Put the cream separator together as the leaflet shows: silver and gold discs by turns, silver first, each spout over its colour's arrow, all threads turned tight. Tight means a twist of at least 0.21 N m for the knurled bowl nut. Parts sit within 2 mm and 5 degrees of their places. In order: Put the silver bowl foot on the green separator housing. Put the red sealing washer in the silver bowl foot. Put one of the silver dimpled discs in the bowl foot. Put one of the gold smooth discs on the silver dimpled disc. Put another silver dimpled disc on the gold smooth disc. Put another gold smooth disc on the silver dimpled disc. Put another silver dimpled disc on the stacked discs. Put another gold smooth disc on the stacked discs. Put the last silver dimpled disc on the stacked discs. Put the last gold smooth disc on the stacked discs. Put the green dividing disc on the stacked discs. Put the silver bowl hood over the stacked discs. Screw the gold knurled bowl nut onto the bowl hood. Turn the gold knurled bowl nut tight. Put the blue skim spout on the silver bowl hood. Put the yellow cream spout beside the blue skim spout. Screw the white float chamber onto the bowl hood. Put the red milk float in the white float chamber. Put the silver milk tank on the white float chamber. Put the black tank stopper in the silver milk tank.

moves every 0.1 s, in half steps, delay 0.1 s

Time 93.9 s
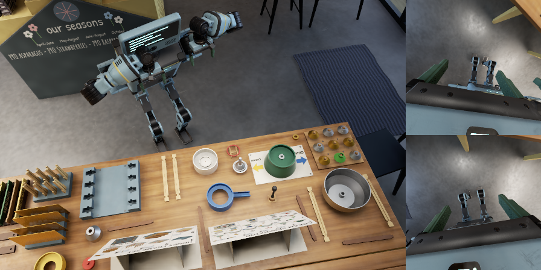C556 R411795533500600499412500453110e346767501 L477782561499600500412499453110e520766614

hold
R500496500 L500496500
R501488502e515510489 L498488501e498490501
R499478503e524512485 L498476501e497476503
R500468500e521500489 L500468500e496466506
R498458501e519490494 L501458502e495460504
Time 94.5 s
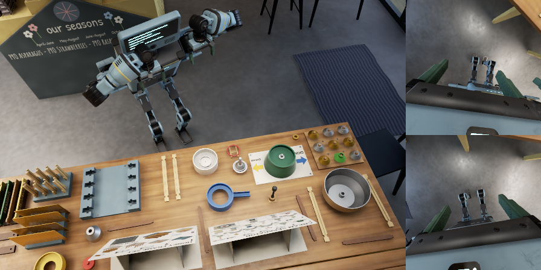C556 R411792533500600499412500453110e349769500 L477778562499600499412499453110e519763615

R499450503e521480498 L499448503e493454503
R500448500e512470503 L498448501e492452506
R502454499e502462506 L500454500499500498500e493456505
R500460500497500499500e499460507 L500460500e495460504
R500460500e496460506 L500460500e495460504
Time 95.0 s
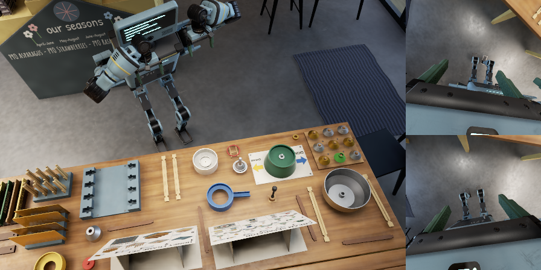C556 R411777533500600499412500453110e352760500 L477764562500600499412499453110e517749616

R500460500e496460506 L500460500e496460506
R500458500e496458506 L500458500e496460506
R500456500e497458508 L500456500498500501500e495460504
R498460501e497460508 L500458500e495462504
R499466503e496464506 L500466500e497464503
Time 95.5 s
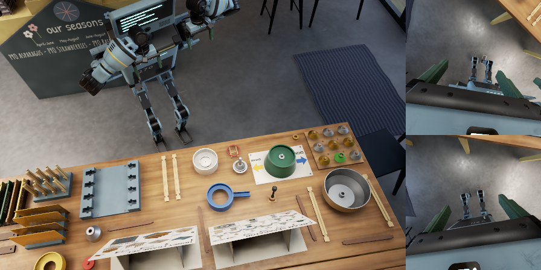C556 R411766533500600498412500453110e351749502 L477753562499600498412499453110e515738617

R501464502e496462506 L501464502e497462503
R500458500e497458508 L499460503e495458504
R500458500e497458508 L498458501e495458504
R500458500e495458509 L500458500e495458504
R500460500e495458509 L500458500e495458504
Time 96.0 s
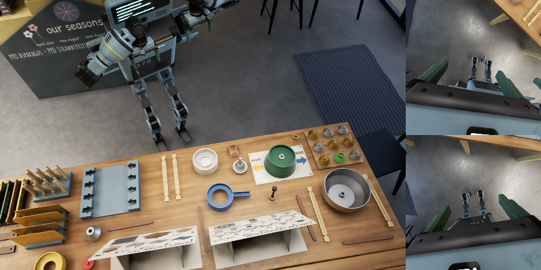C556 R411756534500600498412500453110e350740504 L476743562499600498412499453110e514729618

R500460500e493458509 L500460500e495458504
R500460500e494458511 L500460500e493456505
R499464498e492460512 L502464499e494460507
R501476497e491466510 L501474497e494464507
R503488497e494480507 L502488495502500499500e497476503
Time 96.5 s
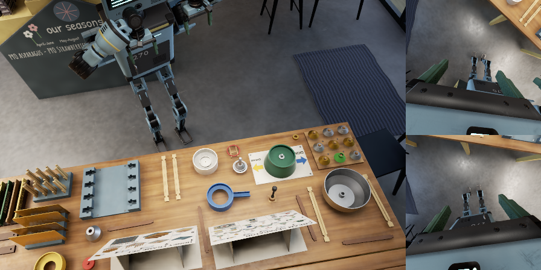C556 R411745534500600499412500453110e348727507 L477732562499600498412499453110e513716620

R502500495503500501500e501496502 L502500495503500501500
hold
L502502499
hold
hold
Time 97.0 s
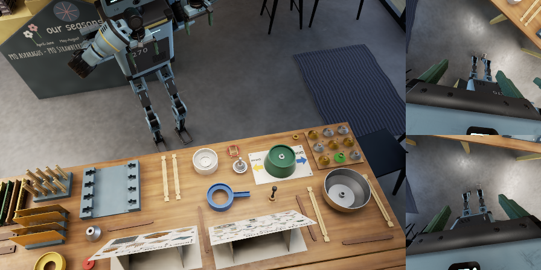C556 R411745533500600500412500453110e348727507 L477732561499600500412499453110e513715619

L491510495500500500497
L483526486500500500490
L471548473
L460564467499500498493
L454574463e492510466
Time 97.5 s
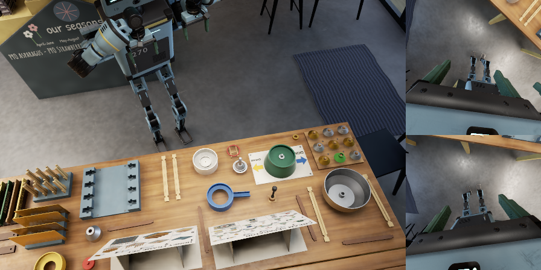C556 R411745533500600500412500453110e348726507 L471742556499600500412499453093e513718615

L450578460500500500492
L449580459
L449580457498502501492
L449580459
L450580460498500501492e479520450
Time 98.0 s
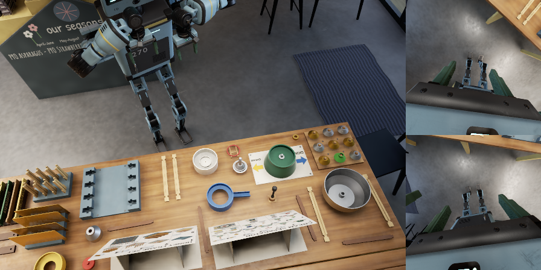C556 R411745533500600500412500453110e348726507 L459762546500600500412500453077e510721604

L449580459e473518448
L451580458500500500493
L451580458
L451580458498500501492
L449580459
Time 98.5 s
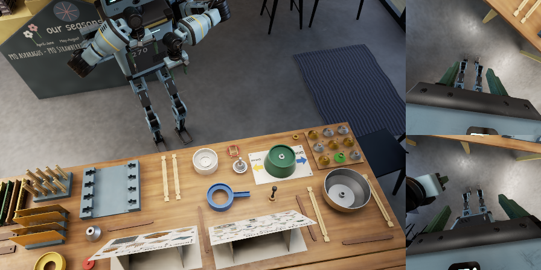C556 R411745533500600500412500453110e348726507 L444787533500600500412500453054e501731586

L449580459500500500492
L449580459e454538450
L452580460498500501494e452536453
L456578463e454538459
L462572468
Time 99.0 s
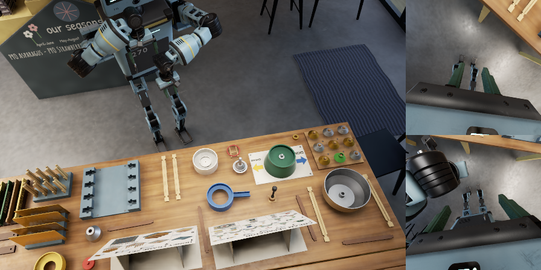C556 R411745533500600500412500453110e348726507 L431809522500600500412500453040e488741572

L476554480
L492536491
L499518498
L500506500
hold
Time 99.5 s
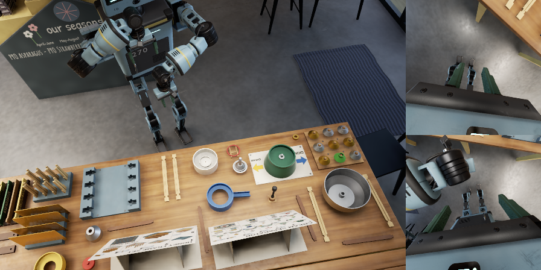C556 R411745533500600500412500453110e348726507 L428818519500600499412500453040e485747569

L500500500
hold
B502502499
B505505498
B509508496
B512511494
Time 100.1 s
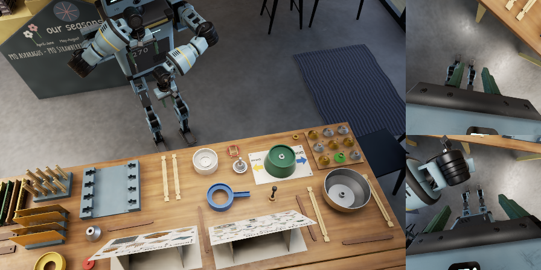C556 R413745532500600500412500453110e350726507 L430818518500600499412500453040e487747568

B516515493
B519518491
B522521489
B525523488
B528526487
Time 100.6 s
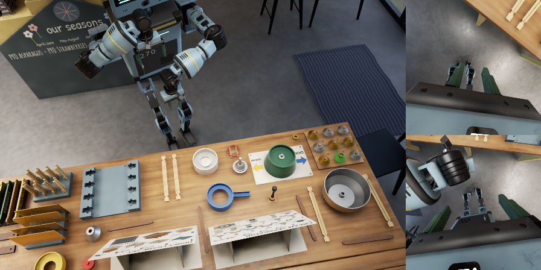C556 R424745526500600500410500457110e360726503 L440818511500600499410500456040e499747559

B531528486
B533530485
B535532484
B537534483
B539536482
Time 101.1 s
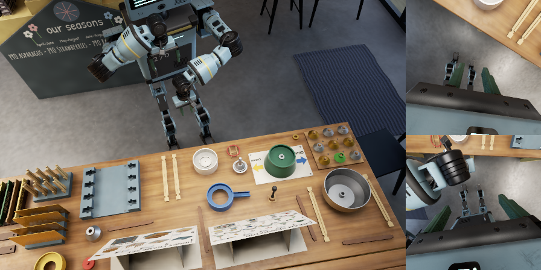C556 R441745515500600500408500462110e376726496 L457818500500600499408500462040e519747544

B540537481
B541537481
B542538481
B542538481
B542538480
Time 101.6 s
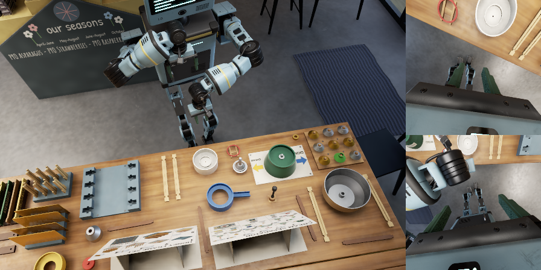C556 R462745501500600500405500469110e396726487 L477818484500600499405500468040e542747524

B542538481
B541538481
B540537481
B539535482
B537534483
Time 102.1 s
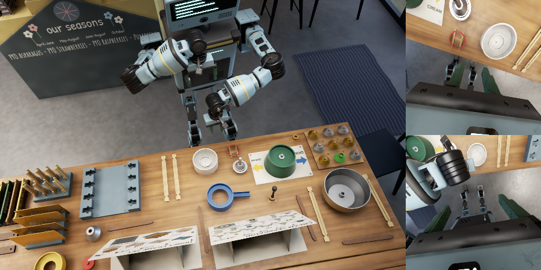C556 R482745485500600500403500476110e414726476 L495818467500600499403500475040e563747502

B535532484
B533530485
B531528486
B528526487
B525524488
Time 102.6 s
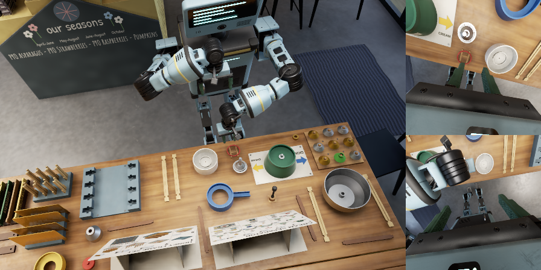C556 R497745471500600500402500481110e429726466 L509818453500600499402500481040e578747484

B523521489
B520518491
B516515493
B512512494
B509508495
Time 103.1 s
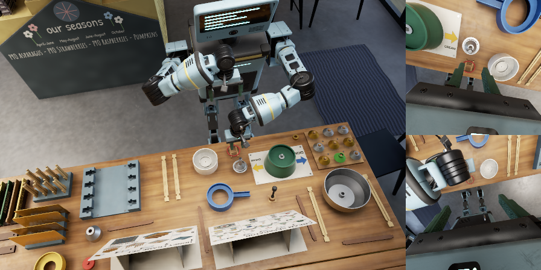C556 R505745463500600500401500484110e437726460 L516818444500600500401500484040e587747474

B505505497
hold
hold
hold
L502510499
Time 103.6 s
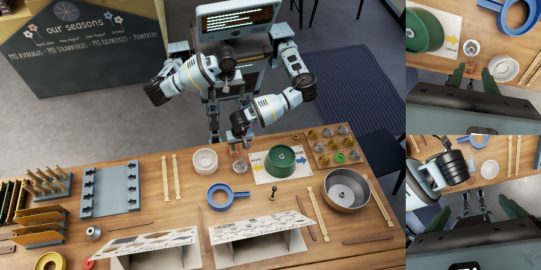C556 R506745463500600500401500485110e438726460 L517818444500600499401500485040e588747472

L504524498
L508542499
L508554499500498500500
L508558499
L508556499
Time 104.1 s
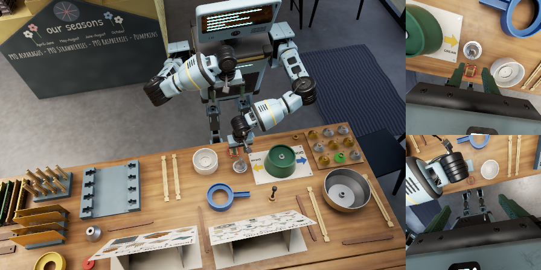C556 R506745463500600500401500485110e437726460 L519829443500600500401500484040e588754471

L504542498e497520499
L502528499e495510498
L500512500500500500500
hold
hold
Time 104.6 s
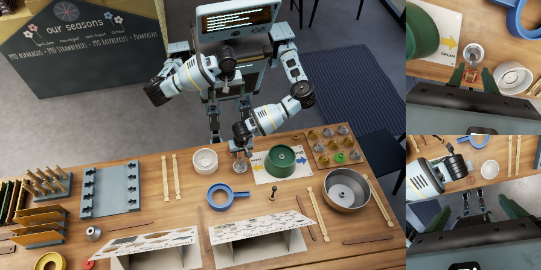C556 R506745463500600500401500485110e438726460 L520836443500600500401500484040e588757471

hold
L500512500
L501524497
L501532497
L499534498
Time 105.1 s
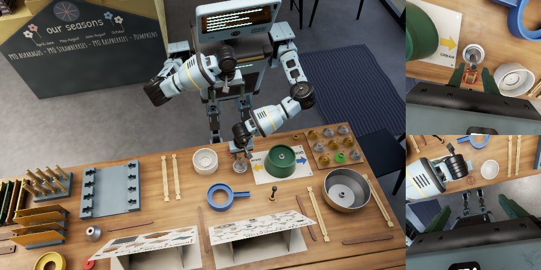C556 R506745463500600500401500485110e438726460 L520839443500600500401500484040e587758471

L500536500
L500534500
L500530500
L500524500
L500512500500498500500
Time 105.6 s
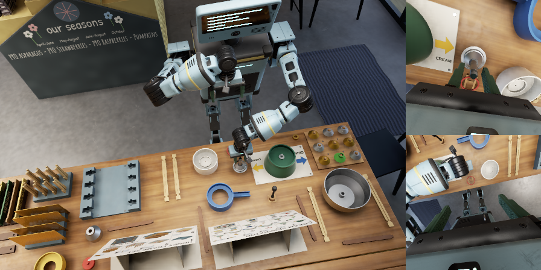C556 R506745463500600500401500485110e438726460 L520848443500600500401500484040e586764471

L500504500
hold
L500500500501500502469
hold
hold
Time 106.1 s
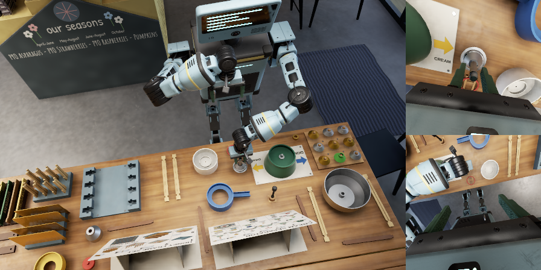C556 R506745463500600500401500485110e438726460 L520849442500600500401500483027e586766471

hold
hold
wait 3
L500484500e497484499
L504466500
L520444500
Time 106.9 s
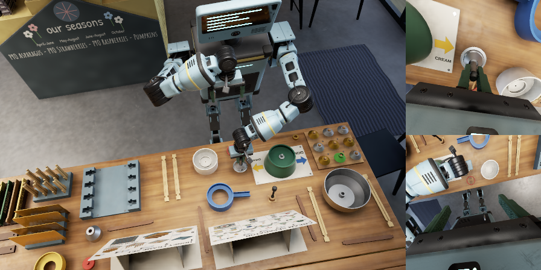C556 R506745463500600500401500485110e438726460 L520847442500600500401500483015e586765471

L540432502
L561428504
L574434505e570452520
L580438504
L581436506501502497500
